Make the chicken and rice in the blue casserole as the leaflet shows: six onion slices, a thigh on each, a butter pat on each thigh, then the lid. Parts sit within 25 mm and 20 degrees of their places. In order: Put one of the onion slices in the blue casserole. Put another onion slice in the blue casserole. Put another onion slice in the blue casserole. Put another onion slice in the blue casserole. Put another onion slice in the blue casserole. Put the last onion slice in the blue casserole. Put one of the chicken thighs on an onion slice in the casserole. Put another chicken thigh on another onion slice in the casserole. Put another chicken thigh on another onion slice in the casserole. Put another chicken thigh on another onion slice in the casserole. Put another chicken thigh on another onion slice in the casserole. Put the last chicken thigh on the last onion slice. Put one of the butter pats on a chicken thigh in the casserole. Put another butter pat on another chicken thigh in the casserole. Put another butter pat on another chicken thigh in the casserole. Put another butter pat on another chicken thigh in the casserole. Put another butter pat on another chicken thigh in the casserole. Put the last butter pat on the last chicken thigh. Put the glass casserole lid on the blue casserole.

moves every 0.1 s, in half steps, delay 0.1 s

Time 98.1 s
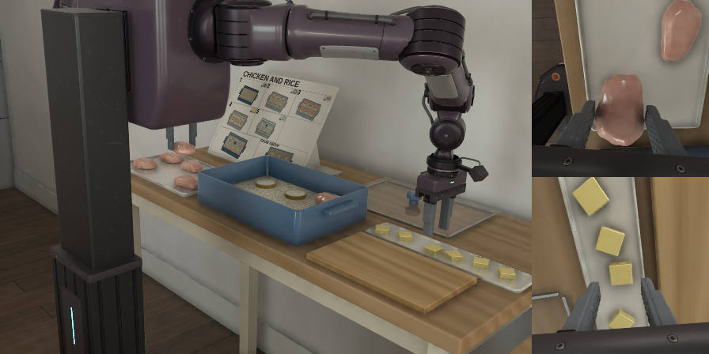C518 R594630546500600500422500438044e564524488 L448615649499600500582500557054e380522657

L572496418498496498500
L574496420
L574498420500496500500
L574498420500494500500
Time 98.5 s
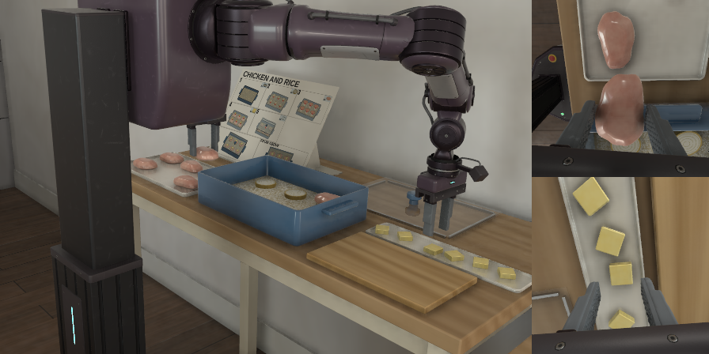C518 R594629546500600500422500438044e564524488 L465614631500600500580500559054e406519665

L574498420e633488488
L574498420500496498500e630480474
L572498422500496498500e623490461
L572498420e611502456
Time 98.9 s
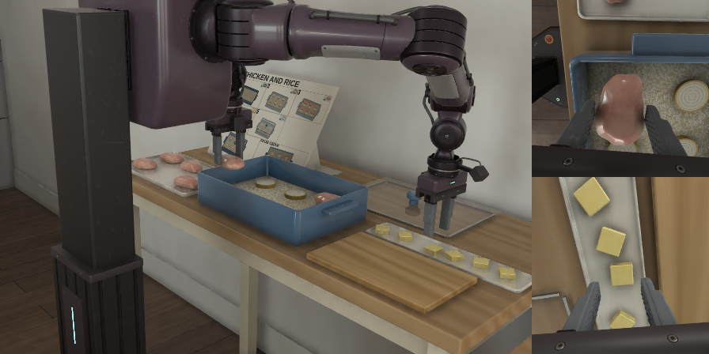C518 R594630546500600500422500438044e564524488 L482614613500600500578500562054e436517663

L572498420498496500500e602506448
L572500422e596500439
L573504424500496498500e587502433
L572506422500496498500e581498428
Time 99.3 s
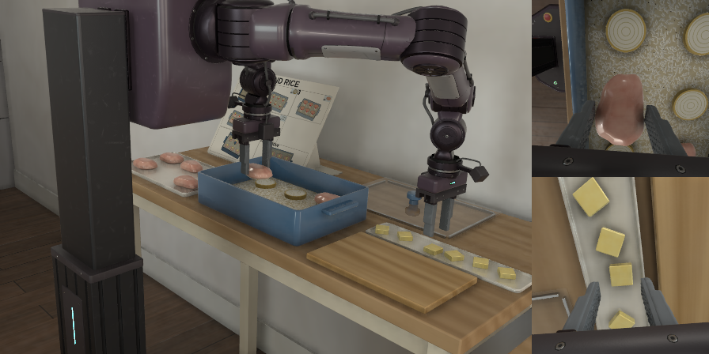C518 R594630546500600500422500438044e564524488 L499614596499600500576501564054e460517651

L569514425500496498500e574494420
L563524431500496498500e562506423
L550534446
L535542461500498498500
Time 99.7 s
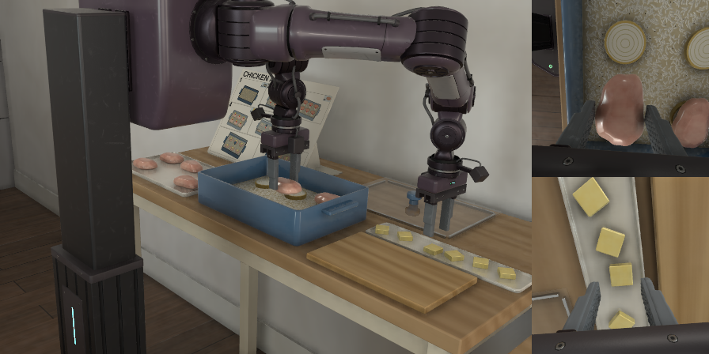C518 R594630546500600500422500438044e564525488 L515618579500600500574500567054e477517634

L517544481e518540471
L504540496e509540487
L498528500
L496516500500498500522
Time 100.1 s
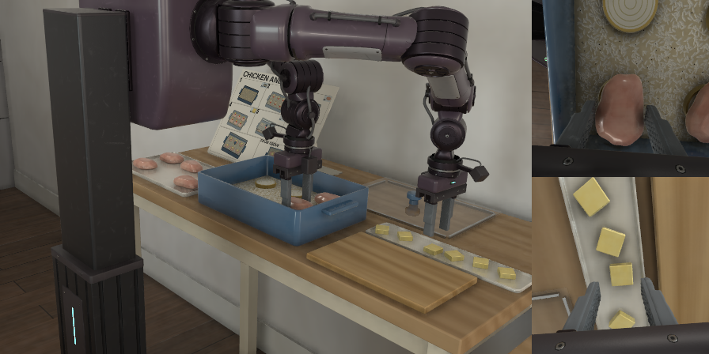C518 R594630546500600500422500438044e564524488 L521628573500600500574500568054e481525627

L496506500
L498502500500500500500
hold
hold
